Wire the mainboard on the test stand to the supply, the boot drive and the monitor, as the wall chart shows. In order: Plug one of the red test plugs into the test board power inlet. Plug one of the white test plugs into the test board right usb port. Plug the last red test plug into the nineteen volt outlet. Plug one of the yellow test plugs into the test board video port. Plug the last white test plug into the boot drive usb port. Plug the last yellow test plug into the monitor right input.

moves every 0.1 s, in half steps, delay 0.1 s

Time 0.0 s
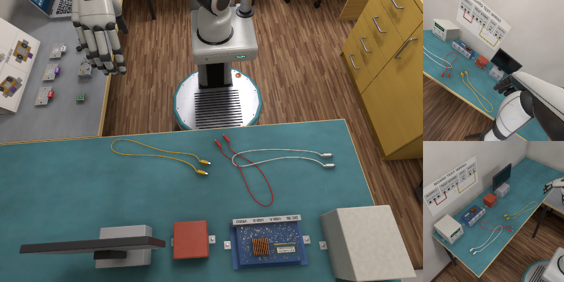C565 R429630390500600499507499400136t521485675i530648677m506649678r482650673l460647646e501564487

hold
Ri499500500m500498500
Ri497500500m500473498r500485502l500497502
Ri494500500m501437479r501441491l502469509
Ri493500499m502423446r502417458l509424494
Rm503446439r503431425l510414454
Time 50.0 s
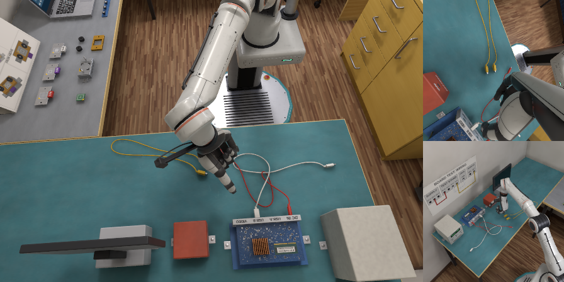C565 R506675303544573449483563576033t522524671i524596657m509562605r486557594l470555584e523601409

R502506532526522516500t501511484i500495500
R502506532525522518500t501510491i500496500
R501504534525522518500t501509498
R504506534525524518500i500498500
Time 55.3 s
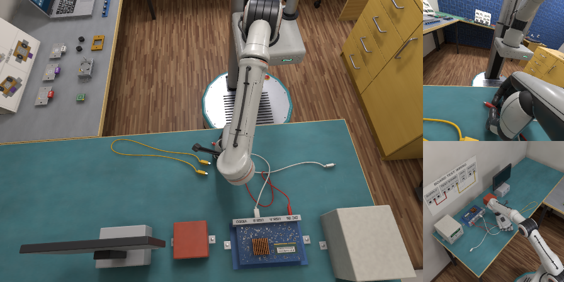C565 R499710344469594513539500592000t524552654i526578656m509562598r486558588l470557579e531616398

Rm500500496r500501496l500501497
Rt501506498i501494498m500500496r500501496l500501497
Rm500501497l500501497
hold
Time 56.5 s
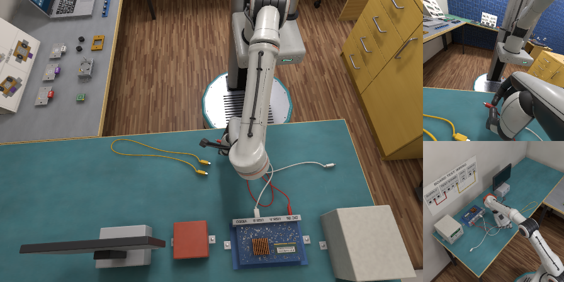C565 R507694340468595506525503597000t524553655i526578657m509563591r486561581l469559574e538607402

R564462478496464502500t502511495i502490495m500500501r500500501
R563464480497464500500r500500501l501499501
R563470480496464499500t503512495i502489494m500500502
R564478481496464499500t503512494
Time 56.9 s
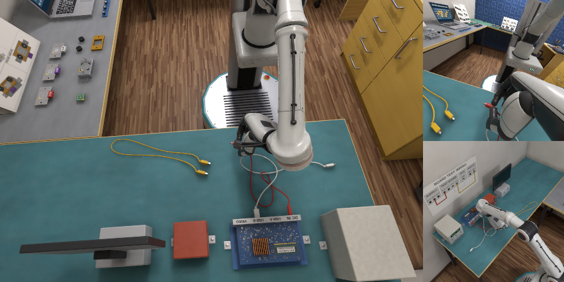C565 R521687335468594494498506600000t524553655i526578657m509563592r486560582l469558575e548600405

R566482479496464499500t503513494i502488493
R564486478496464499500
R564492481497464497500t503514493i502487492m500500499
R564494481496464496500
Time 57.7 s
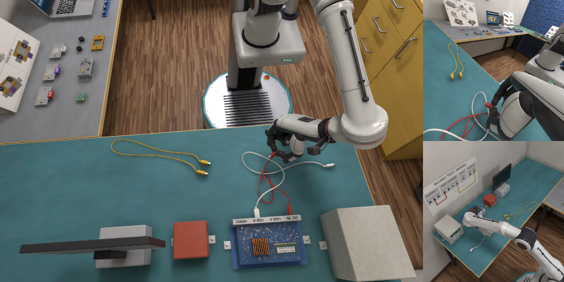C565 R550684324481594474445512583000t524554655i526578657m509563592r486560582l469559574e563593413

R562498481496464496500t503517491i503484490m500500498r500501499l501500499
R562498481497462494500
R562498481497464494500i503483490m500501498r500501498
R560498482497464494500
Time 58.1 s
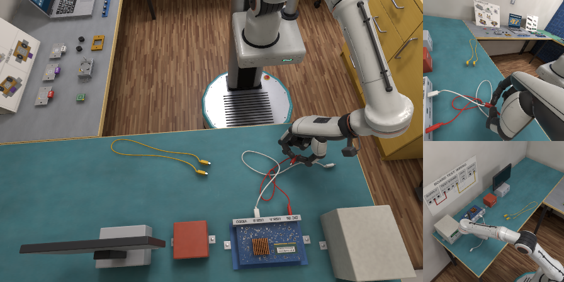C565 R565684319492594468425515564000t524554655i529578657m509564590r486561581l469559573e568591416

R560496482497462494500
R559496481497462494500t504518491l500501499
R559498481498464496500
R559500481498464496500
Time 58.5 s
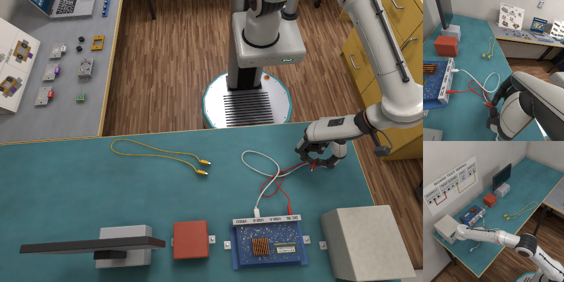C565 R579684315504594466411518541000t524554655i526578657m509564589r486561580l469560572e572590419

R556502478497462494500
R554506477498462493500
R553516473498464493500
R553528464498466493500
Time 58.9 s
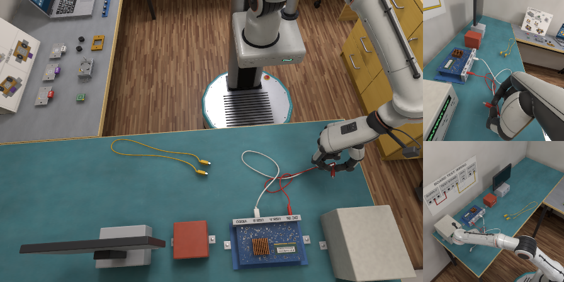C565 R592686309516594469403522515000t524554655i526578657m509564589r486561580l469560572e574590419

R542542452500472494500
R528548444498482496500
R514544444
R503528453497498497500
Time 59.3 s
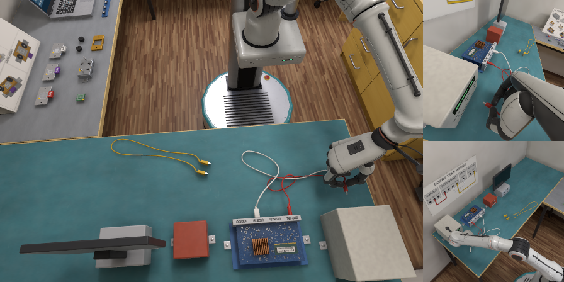C565 R601696298523593472403524500000t524554655i526578657m509564589r486561580l469560572e578601411

R496512472
R494502486
hold
R497498500
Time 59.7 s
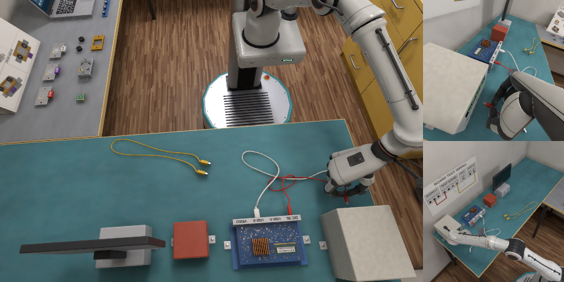C565 R600698294523593471403524500000t524554655i526578657m509564589r486561580l469560572e578605408

hold
hold
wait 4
R496496502t505518490
hold
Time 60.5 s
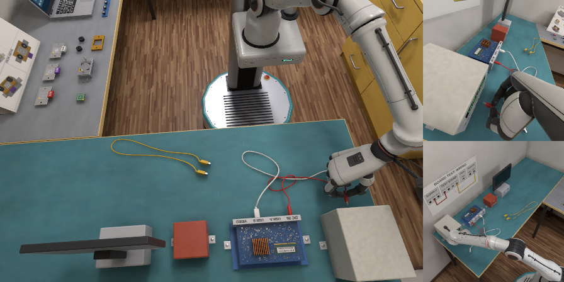C565 R600698294523593471403524500000t524554655i526578657m509564589r486561580l469560572e578605408

hold
hold
R498498496500498500500
R498500487
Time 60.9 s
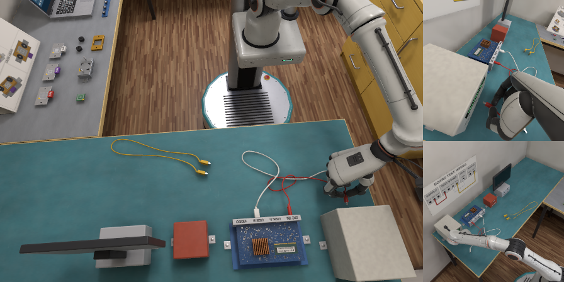C565 R600698293524593471403524499000t524554655i526578657m509564589r486561580l469560572e578605408

R498502484
R497502486499498499500
R497498489
R498498493
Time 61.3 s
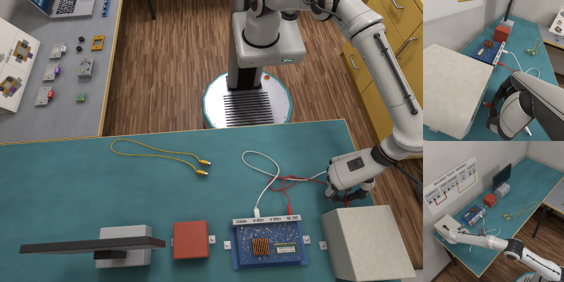C565 R600698290524593471403525498000t524554655i526578657m509564589r486561580l469560572e578607407

R500498494
R498498493
R497496494
R497498497
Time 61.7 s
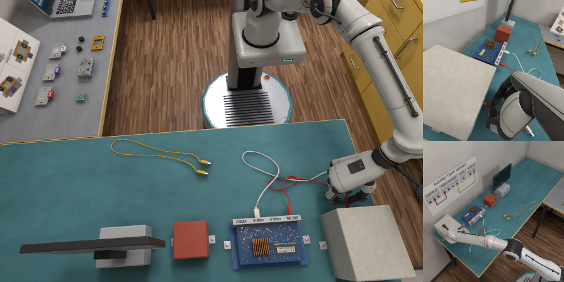C565 R600698289524593471403525498000t524554655i526578657m509564589r486561580l469560572e578610405

R497496497
hold
hold
hold
hold
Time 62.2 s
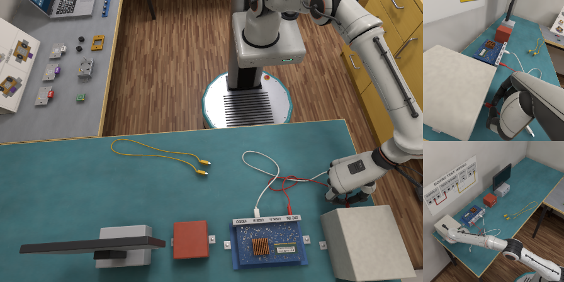C565 R600698288524593471403525498000t524554655i526578657m509564589r486561580l469560572e578610405

R497496494
R498496490
R498496487
R498496484
R499496483
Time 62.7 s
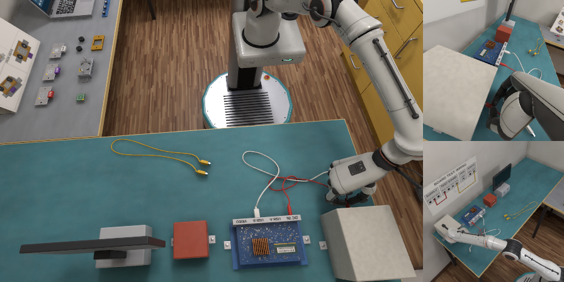C565 R601698287524593472403525499000t523554655i526578657m509564589r486561580l469560572e579612404

R499496483
R498494484
R499494483t504517491
R501494482
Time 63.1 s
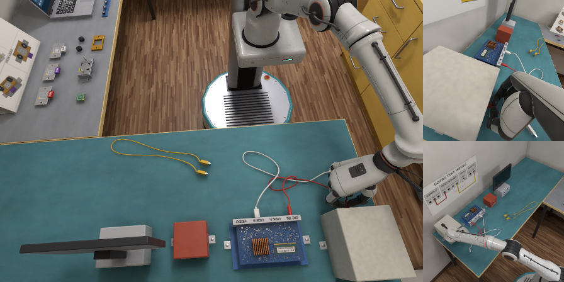C565 R601699286524593472403525499000t522554654i526579657m509564589r486561580l469560572e579615403

R501494482
R500496486
hold
hold
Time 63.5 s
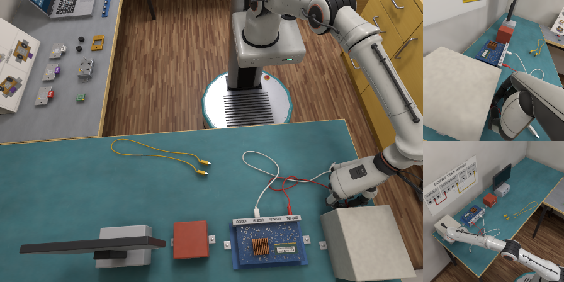C565 R601698285524593471403525499000t520555654i526579657m509564589r486561580l469560572e579616402

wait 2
R500496494
R500496500
R499496504
R499496507
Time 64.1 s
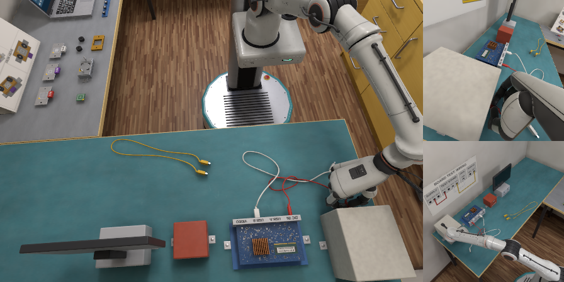C565 R601698285524593471403525499000t521554654i526579657m509564589r486561580l469560572e579614403

R499496507
hold
hold
R499496501t503513493i502486492
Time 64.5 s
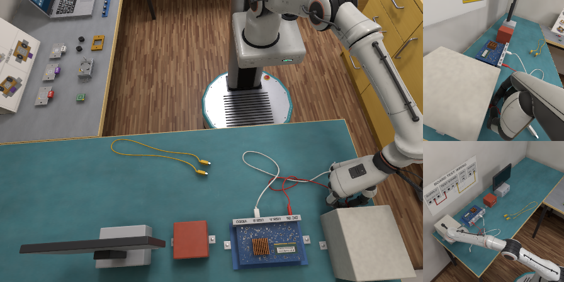C565 R601698285524593471403525498000t522554654i526578657m509564589r486561580l469560572e579613403

Rt501504498i501495498
R499496501t500499500i501500500
Rt500498500i500501500
Ri500502500
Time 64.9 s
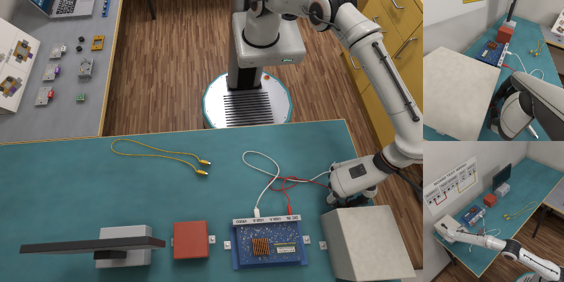C565 R601698285524593471403525498000t522553655i526579658m509564589r486561580l469560572e579613403

R499498501t500497500i499502499
R499490501t501495500i499506499m500499502r500499502l500499502
R499478504t502493500i499509499m500499508r500498506
R497462509t502495500i499506500m500497511r500498505l501497507
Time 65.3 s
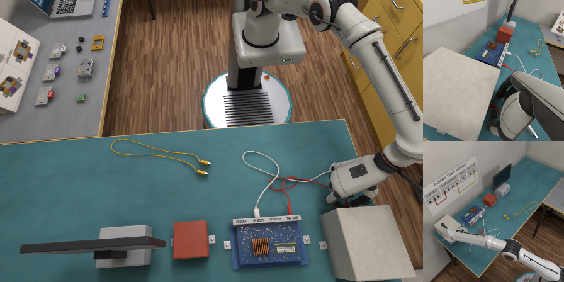C565 R601696285524593471403525498005t523548655i525586657m509563592r486560582l468559574e579613404

R496452516m500498510r500498509l502496506
R495452528m499499507l501498507
R496460537r500499507l501499505
R498476528m500501503r500500503l500501504
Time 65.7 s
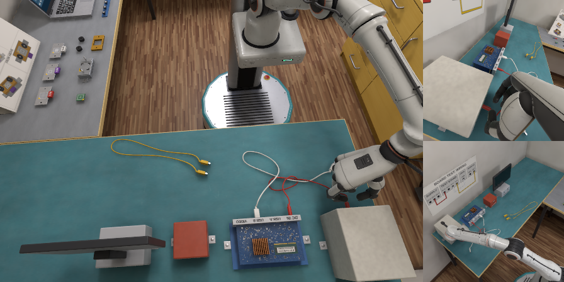C565 R600687291525592471403525498008t524545654i525589657m509561603r486557591l470555582e577604409

R498488514m500501502r500500502l500500503
R497498503503500500500
hold
Rm500500501
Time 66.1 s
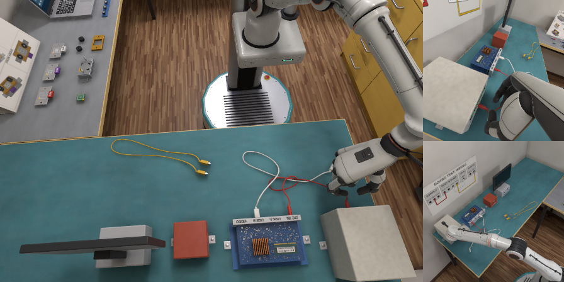C565 R600686292525593472403525498009t524545655i525589657m509562605r486557593l469555585e577603409

R497498503
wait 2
R497484503
R497474506
R498472517
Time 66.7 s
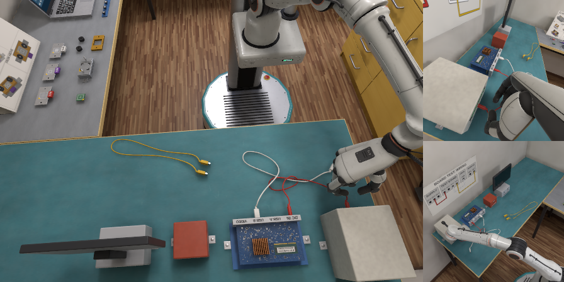C565 R600683293525593472403525498009t524545655i525589657m509561605r486557593l469555585e577602410

R498480528
R498488526
R498494517
hold
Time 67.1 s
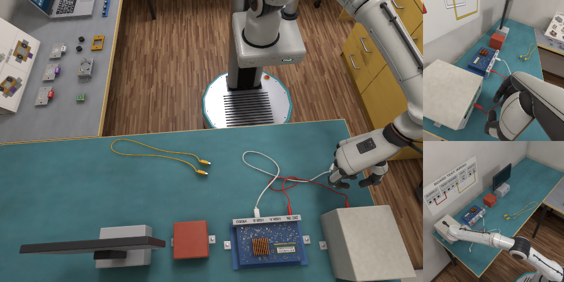C565 R600681297525593472403525498009t524545655i525589657m509561605r486557593l469555585e576597414

hold
hold
hold
Rt501496506i499505507
Rt500481518i496524519
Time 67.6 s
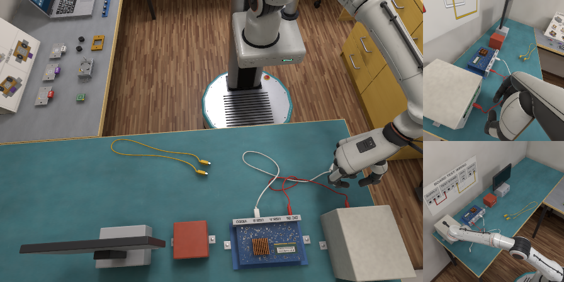C565 R600681297525593472403525498010t524544656i524591659m509561605r486557593l469555585e576597414

Rt500458522i495545520
Rt498450514i497545510
Rt498461502i501527500
Rt498480497i502514497
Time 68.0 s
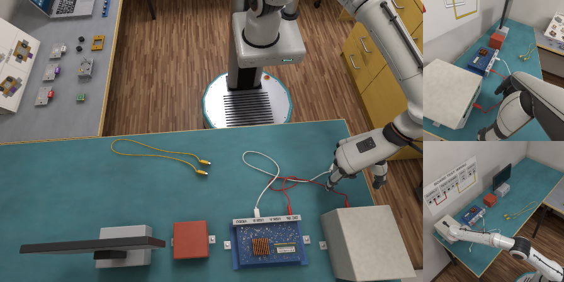C565 R600681297525593472403525498088t523492677i520641678m509562605r486557593l469555585e576597414

hold
hold
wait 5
B500499500
B501493500
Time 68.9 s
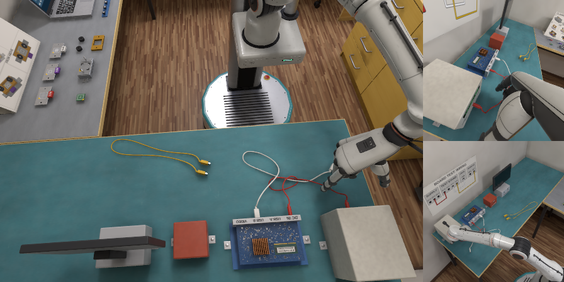C565 R600681297525593472403525498099t522485675i521648676m509562605r486557593l469555585e576597414

B504483500
B506473500
B508463500
B510454500
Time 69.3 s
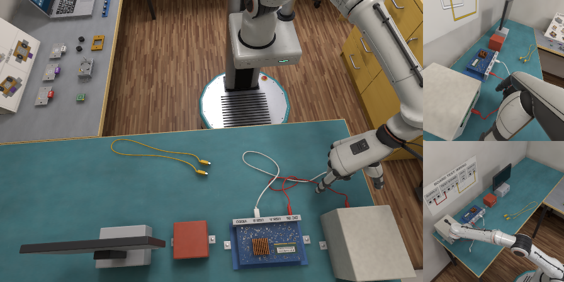C565 R591681295524593472403525498099t522484675i521648676m509562605r486557593l469555585e565597411

B512447501
B513442501
B514438500
B514436500
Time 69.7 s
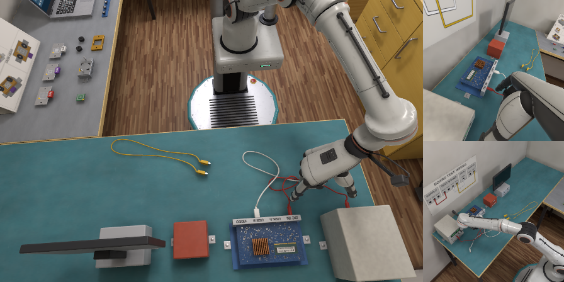C565 R569681288524593472403525498099t522484675i521648676m509562605r486557593l469555585e541597403

B514435500
B514436500
B513439500
B512443500
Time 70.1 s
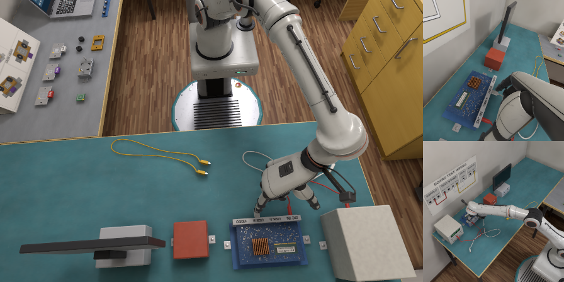C565 R541681280525593472403525498099t522484675i521648676m509562605r486557593l469555585e513597395

B511450500
B510457500
B508466500
B505475500
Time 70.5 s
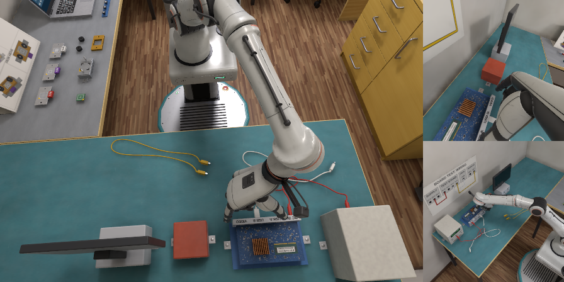C565 R520681274525593472403525498099t522484675i521648676m509562606r486557593l469555585e495596390

B503486500
hold
hold
hold
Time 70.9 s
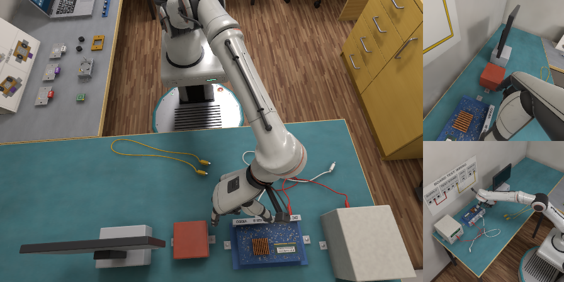C565 R515681272525593472403525498099t522484675i521648676m509562606r486557593l469555585e491596389

hold
hold
hold
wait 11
R495498506499496501500t500507502i500492502
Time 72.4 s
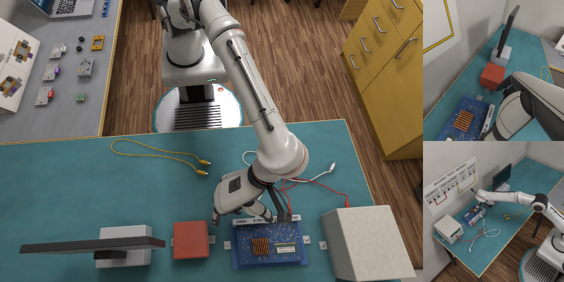C565 R516681272525593472403525498099t522484675i521648676m509562606r486557593l469555585e491597389

R489500509497492500500t500513502i500487502
R488498510497492500500t500516501i500484501
R486498512496492502500t500511500i500488500
R483500515496488502500t499509500i500489500
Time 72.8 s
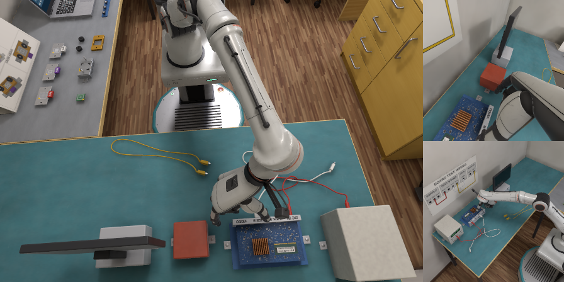C565 R514681274525592472403524493076t522500677i521632678m509562606r486557593l469555585e489592392

R478500518493484502500t499511500i500488500
R478500521493484502500t500512500i500488500
R479500522493484502500t500510500i500489500
R477502522493484502500t500509500i500488500
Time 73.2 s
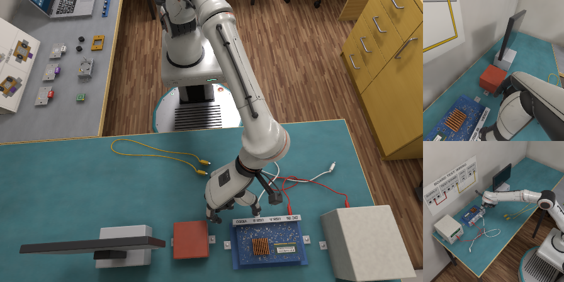C565 R510682277528591470405522480055t521512677i521617678m509562606r486557593l469555585e485585399

R475502523493484502500t500509500i500488500
R477502522493482502500t500509500i500488500
R478500523493482502500t500510500i500488500
R477500522494484500500t500510500i500487500
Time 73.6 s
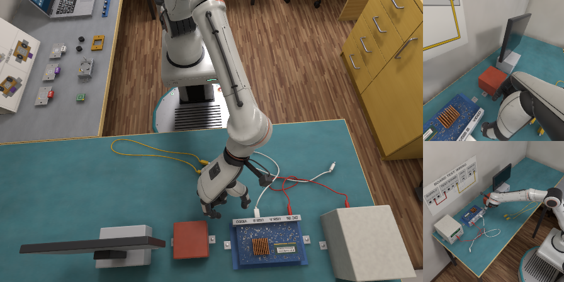C565 R505683281531590469408520466037t521523677i521603678m509562605r486557593l469555585e481579406

R475500523494484500500t500511500i500487500
R477502525493484502500t500512500i500494500
R475502526492482500500t500512500i500495500
R469502534490476502500t500501499i500497499
